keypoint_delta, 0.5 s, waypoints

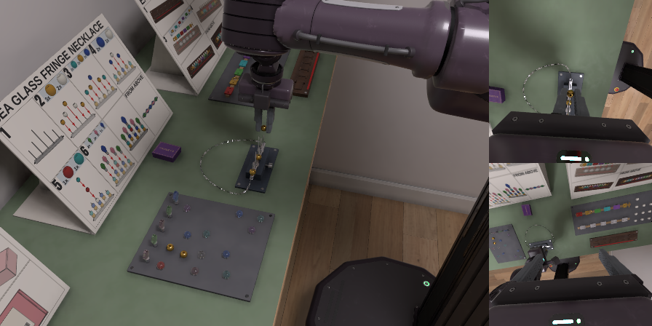R 9 363 982, 0 100 0, 35 0 94, 110. L 49 642 809, 0 100 -1, 97 0 -26, 13. Camera 724, 0 68 73, 100 -1 0

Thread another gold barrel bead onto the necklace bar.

R500500500500500500500500500 L500519497487500503512500496
